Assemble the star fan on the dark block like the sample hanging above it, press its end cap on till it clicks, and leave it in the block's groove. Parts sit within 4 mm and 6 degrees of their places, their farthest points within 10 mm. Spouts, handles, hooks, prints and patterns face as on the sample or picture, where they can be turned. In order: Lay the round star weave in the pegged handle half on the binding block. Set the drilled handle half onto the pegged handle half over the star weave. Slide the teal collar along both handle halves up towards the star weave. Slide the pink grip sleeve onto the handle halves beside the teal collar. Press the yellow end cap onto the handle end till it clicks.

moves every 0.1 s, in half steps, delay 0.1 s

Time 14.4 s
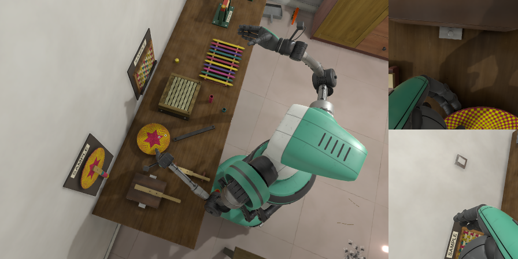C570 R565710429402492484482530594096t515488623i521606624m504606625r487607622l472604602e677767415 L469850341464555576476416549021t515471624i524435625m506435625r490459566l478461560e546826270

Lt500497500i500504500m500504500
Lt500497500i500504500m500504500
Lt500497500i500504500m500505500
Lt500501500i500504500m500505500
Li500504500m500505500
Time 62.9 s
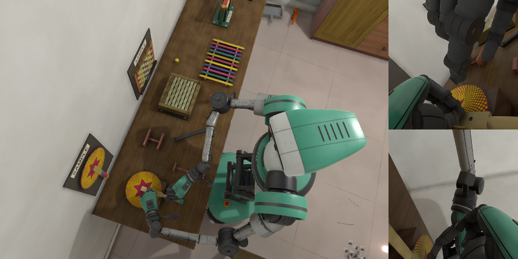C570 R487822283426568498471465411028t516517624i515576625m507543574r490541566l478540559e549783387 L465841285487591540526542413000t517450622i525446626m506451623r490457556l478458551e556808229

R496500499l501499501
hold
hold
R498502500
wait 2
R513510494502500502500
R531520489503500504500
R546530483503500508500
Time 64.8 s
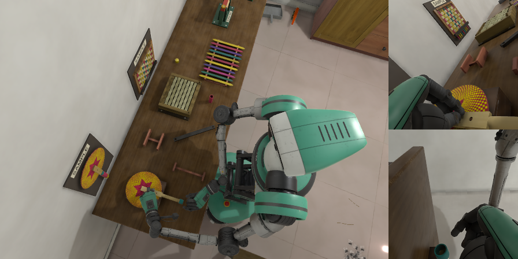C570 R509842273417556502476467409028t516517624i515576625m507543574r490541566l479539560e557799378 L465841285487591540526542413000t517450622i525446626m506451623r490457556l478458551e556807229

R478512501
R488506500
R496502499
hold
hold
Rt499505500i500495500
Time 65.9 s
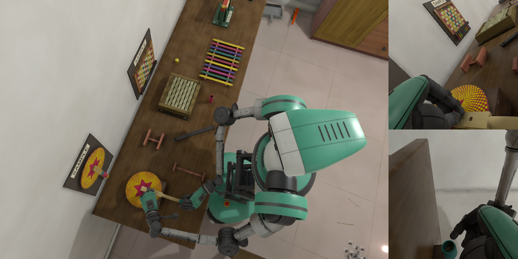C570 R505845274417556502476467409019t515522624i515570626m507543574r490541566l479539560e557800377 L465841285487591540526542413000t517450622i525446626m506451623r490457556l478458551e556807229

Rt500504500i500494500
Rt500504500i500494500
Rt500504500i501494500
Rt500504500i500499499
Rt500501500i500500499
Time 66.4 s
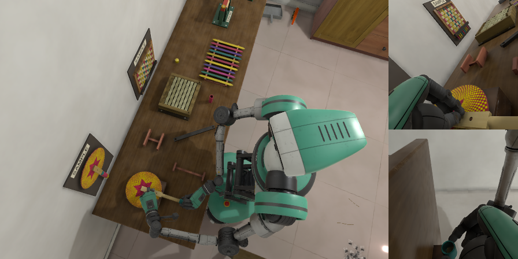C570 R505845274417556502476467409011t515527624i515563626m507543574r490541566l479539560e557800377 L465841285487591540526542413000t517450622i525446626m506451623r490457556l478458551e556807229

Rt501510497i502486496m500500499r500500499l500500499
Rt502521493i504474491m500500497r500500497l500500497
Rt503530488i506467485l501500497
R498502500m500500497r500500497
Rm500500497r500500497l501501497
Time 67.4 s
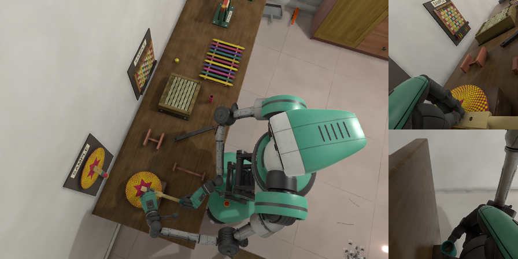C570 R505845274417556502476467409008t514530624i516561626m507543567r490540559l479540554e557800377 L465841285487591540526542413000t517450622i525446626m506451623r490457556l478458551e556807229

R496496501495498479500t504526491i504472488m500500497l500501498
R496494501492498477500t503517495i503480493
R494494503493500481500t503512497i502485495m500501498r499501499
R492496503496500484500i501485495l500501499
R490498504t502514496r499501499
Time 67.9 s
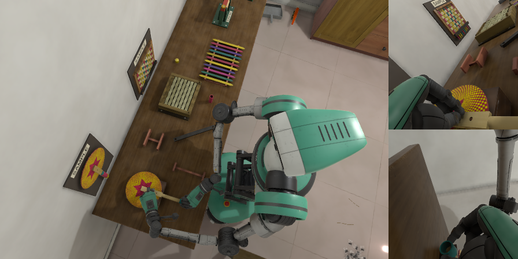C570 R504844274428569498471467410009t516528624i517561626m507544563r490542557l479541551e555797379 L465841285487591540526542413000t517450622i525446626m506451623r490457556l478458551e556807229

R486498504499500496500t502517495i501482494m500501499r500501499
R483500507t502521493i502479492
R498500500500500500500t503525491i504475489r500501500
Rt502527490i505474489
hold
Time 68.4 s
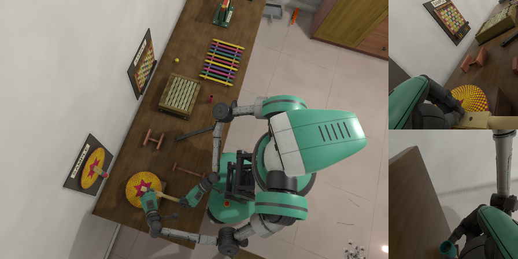C570 R504844274430572497471467410009t516529624i515561626m507545562r490543556l478542551e554796380 L465841285487591540526542413000t517450622i525446626m506451623r490457556l478458551e556807229

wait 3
Rt503528489i506471487
R496500501499502494500t503530488i506470486
R496498501496502488500
R494496499496502486500
R494496499496502486500
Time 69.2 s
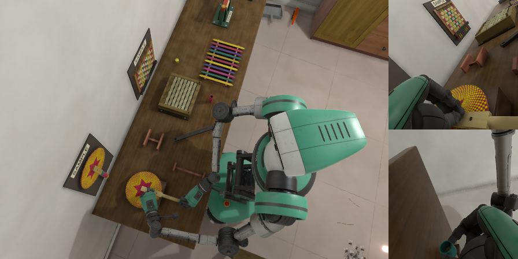C570 R504844274433574496469467411009t516529624i515560626m507545562r490543556l478542551e554795380 L465841285487591540526542413000t517450622i525446626m506451623r490457556l478458551e556807229

R493498497497502492500
R495498497
hold
R496500499
hold
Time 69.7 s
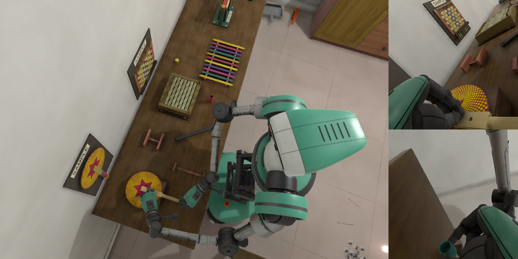C570 R504843273437578495466467412009t516529624i516560626m507545562r490543556l478542551e554795380 L465841285487591540526542413000t517450622i525446626m506452623r490457556l478458551e556807229

hold
hold
R496500499
R495498497
R495498495
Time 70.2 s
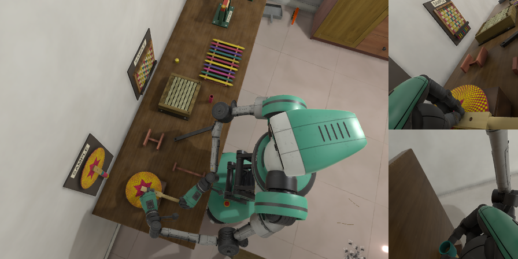C570 R504843273437578495466467412009t516529624i516560626m507545562r490543556l478542551e554795379 L465841285487591540526542413000t517450622i525446626m506452623r490457556l478458551e556807229

R495498493
R495498493
R498500500500500500500t502532488i505473487
hold
Rt501533487
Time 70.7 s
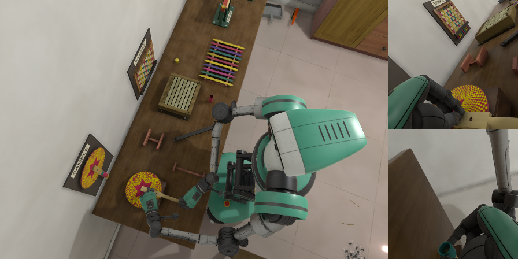C570 R503843273438578496465468412010t517527624i516558625m507545562r490543556l478542551e554794379 L465841285487591540526542413000t517450622i525446626m506452623r490457556l478458551e556807229

hold
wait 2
R498500500
R498498502
R496498503506500497500
R494498501512500496500
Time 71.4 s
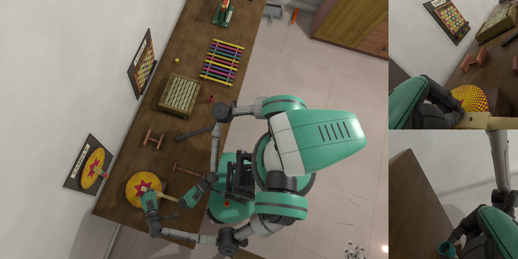C570 R504843273438578496465468412009t516528624i517559625m507545562r490543556l478542551e554795379 L465841285487591540526542413000t517450622i525446626m506452623r490457556l478458551e556807229

R490498500517500493500
R488498500521500493500
R486500500523500492500
R484500502523500492500
R482502503523500494500
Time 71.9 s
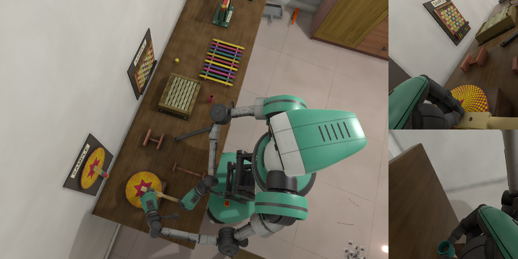C570 R503843273443581509464485408009t518528624i517558625m507545562r490543556l478542551e550789374 L465841285487591540526542413000t517450622i525446626m506452623r490457556l478458551e556807229

R482502503519500495500
R484502504514502496500
hold
hold
R487502508500494502500
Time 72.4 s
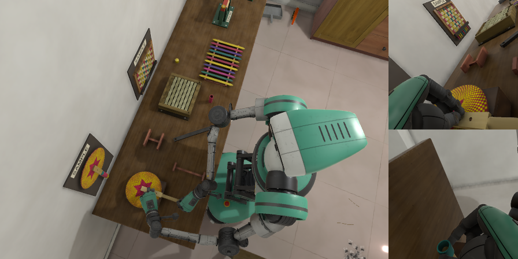C570 R502843272446582518464496407009t519528624i517558625m507545562r490543556l478542551e547784369 L465841285487591540526542413000t517450622i525446626m506452623r490457556l478458551e556807229

R489502510500488502500
R489502510502486502500
R489502510502486500500e494482515
R489504508500486500500t496531488
R489504508500488500500
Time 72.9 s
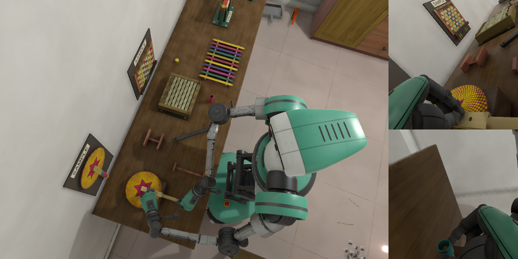C570 R502842273444582512474496403008t520529624i517559625m507545562r490543556l478542551e547782372 L465841285487591540526542413000t517450622i525446626m506452623r490457556l478458551e556807229

R489504508 L500514500
hold
hold
R493504505t497516495i502485494
R494504503t501500500i500499500
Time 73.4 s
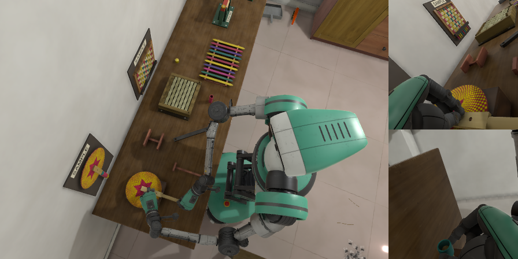C570 R502842273443582509479496402008t519529624i516559626m507545562r490543556l478542551e546781374 L465841285487591540526542413000t517449622i525446626m506452623r490457556l478458551e556807229

R496504503t501499500i500501500
R498502500t500498500i500501500
R498502500502498500500t500498500i500501500
R500502500t500497500i500501500 L500512500
R506504499501502504500t498493500i500509499m500499504r500498503l500499503
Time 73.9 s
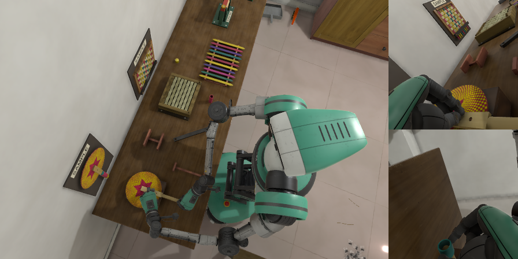C570 R502843273443582509479497402013t520526624i516563626m507545562r490543556l478542551e546781373 L465841285487591540526542413000t517450622i525446626m506452623r490457556l478458551e556807229

R516504496501506508500t496496500i499510499r500497504
R521504493504508510500t496499500m500499506r500499505l501498506
R519506493504508514500i499502500m499500506r500499503
R519508495504510516500t498501500m499500506r500500502l500500503
R519510495504512516500i500498500m500500506r500500502l500500502
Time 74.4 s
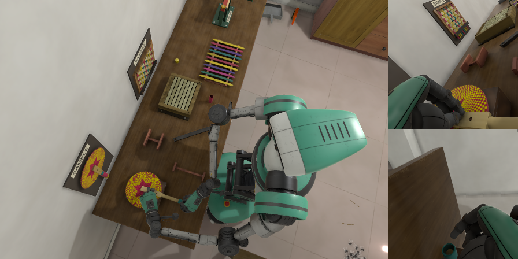C570 R506844272437576515474497404020t516523624i515572625m506544569r490541561l479539557e547784371 L465841285487591540526542413000t517450622i525446626m506452623r490457556l478458551e556807229

R512506496504508512500m500500502r500500502l500500502e510522486
Rm500500502r500500502
R498500500r500500502
Rr500500502l501500501
Rt500503500i500498500m500500501r500500502
R496500499t500508500i500492500e504508501
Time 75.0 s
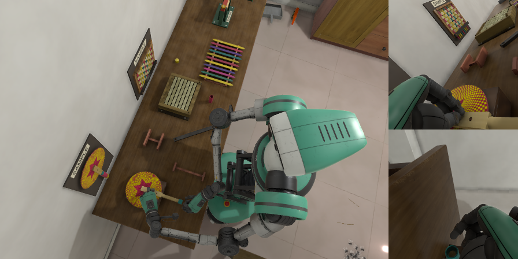C570 R508844272433571519469497405020t515523624i515571625m506544574r490541565l479539559e549789369 L465841285487591540526542413000t517450622i525446626m506452623r490457556l478458551e556807229

Rt500502500i500498500e507514503
R494500499t501512497i502488497m500500498r500500499l500500499
Rt500503500i500497500m500500501r500500501l500499500e507512503
Rm500500501
Rt499499501i499501501m500500501r500500501l500500501
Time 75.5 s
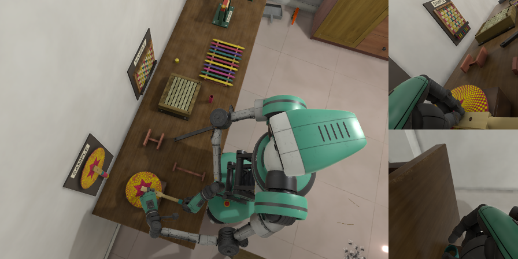C570 R508844272433572519469497405005t516533623i516561624m506543573r490540565l479539559e550791369 L465841285487591540526542413000t517450622i525446626m506452623r490457556l478458551e556807229

Rt500502499i500497499
R498500500t501514495i502485495m500500497r500500497l500501498
Rt500501500i499500500m499500500r500500499l500500499
Rt501508498i501494498m500500499r500500498l500500499
Rt501513496i502489496m500500497r500500497l500500498
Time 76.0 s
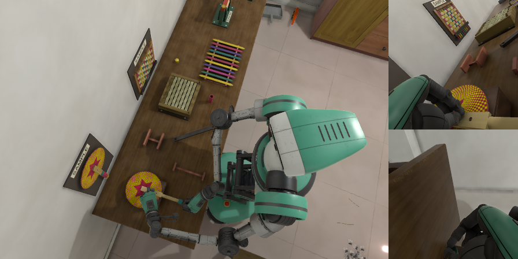C570 R508844272433572519469497405000t516539621i517554623m506543573r490540565l479539558e551791369 L465841285487591540526542413000t517450622i525446626m506452623r490457556l478458551e556807229

Rt499496502i499504502m500500501r500500501l500500501
R496502501t500498501i500502501m500500501r500500501l501500501
R494502501t499492503i498507503r500500502
R492502501i499504501m500500501r500500501
R490502502t499495501r500500501
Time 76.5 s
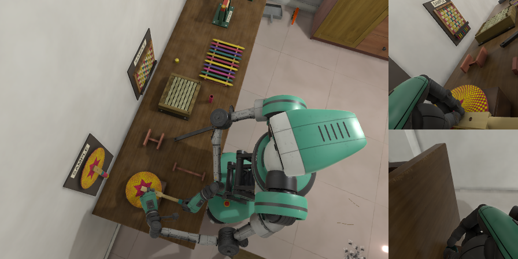C570 R507844272433572519469497405000t516538623i516557624m506543574r490540565l479539559e551791369 L465841285487591540526542413000t517450622i525446626m506452623r490457556l478458551e556807229

R488502504t499496501
R486500504
R483500505
R481502507t497497500
R479502507
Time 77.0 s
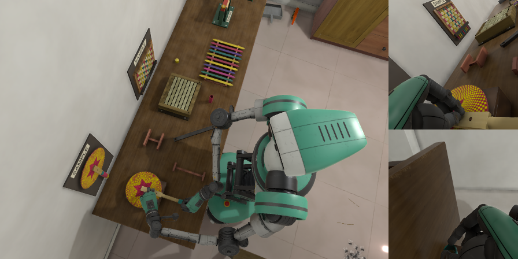C570 R506844272433572519470497405003t518534624i516560625m506543574r490540566l479539559e551791369 L465841285487591540526542413000t517449622i525446626m506452623r490457556l478458551e556807229

R475502510t494497500i500501500
R472502512t493498501i500501501
R472502512t493499500
R471502511t494504499i501495499m500500499r500500499
R469504511t493507498i501492497m500500497r500500497l500500497 L498514500
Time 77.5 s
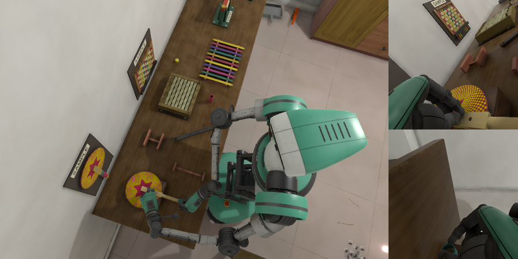C570 R504844273433572519470497405005t522532624i516561626m506543574r490540566l479539559e550791370 L465841285487591540526542413000t517450622i525446626m506452623r490457556l478458551e556807229

Rt492504499i501494498
R474504512t491504499m500500497r500500497
Rt491506499i501493498m500500497r500500497l500500498
Rt491507498i501491497m500500497l501501498
R477504510t490508498m500500497r500500497l501501498
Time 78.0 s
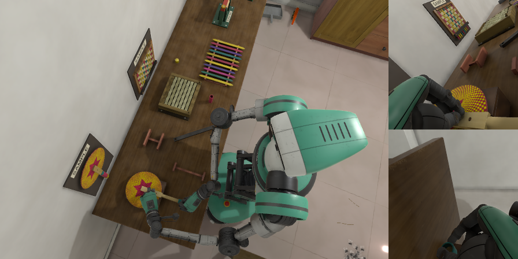C570 R503844273434572518470497405001t526535623i516560625m506544570r490540561l479539556e550791370 L465841285487591540526542413000t517449622i525446626m506452623r490457556l478458551e556807229

R485504508t490506499m500500497r500500497l501501498
R497504505i501492498m500500497l500500498
R506504501501502506500
R512502498504500512500t491504499i501494498m500500497r500501498l500501498
R516502496505500519500t492503499i500496498m500501498r499501499l500501499e513520490
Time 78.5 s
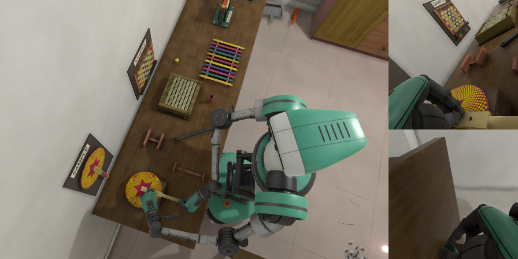C570 R504845273432570520469496405001t522536624i516559625m506544566r490540558l479540553e551792369 L465841285487591540526542413000t517449622i525446626m506452623r490457556l478458551e556807229

R517500493508502525500t494501500i500497499m500501500r499502500l500501500e522534486
R519498493508502527500t495500500i500498500m500500502r500501502l500500502e528542486 L502512502t500489495
R515500494508502525500i500499500m500499504r500500503l500499503e528538488
R508502497504500516500t499497501i500504501m500499509r500498508l501498507e519524493
L500510500
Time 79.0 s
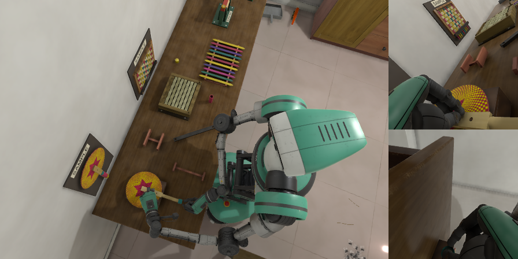C570 R508844272419553525468496405000t516535624i516557625m506544567r490541560l478540554e556800366 L465841285487591540526542413000t517449622i525446626m506452623r490457556l478458551e556807229

R500500500l500499504 L500512500
hold
hold
R498500500t500503500i500499500
R496500503t500507500i500495500e509510505
R494500503e513516506
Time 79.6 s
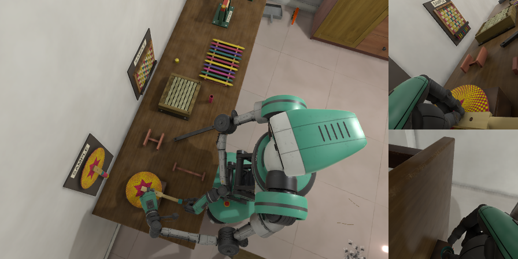C570 R508844272418552525469496405004t515533625i516561626m506544574r490540566l478539559e557801366 L465841285487591540526542413000t517449622i525446626m506452623r490457556l478458551e556807229

R494502503t500506500i500494500e513516504
Rt500505500i501494500
Ri501494500
Rt500508497i501493497m500500499r500501500
Rt500510496i501491496m500500498r500501498l501501498
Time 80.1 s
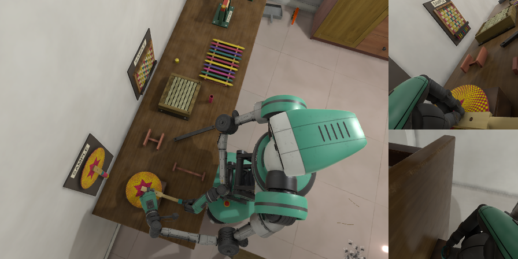C570 R508844272418552525469496405000t515541625i517554626m506544574r490540566l478539559e560803367 L465841285487591540526542413000t517449622i525446626m506452623r490457556l478458551e556807229

Rt500507498i500495498m500500497r500500497
Ri501495499m500500497r500500497l501500497
R498500502m500500497r500500497l500500498
R494500503m500500497l500500498
R490500504t501504498i501495498r500501498
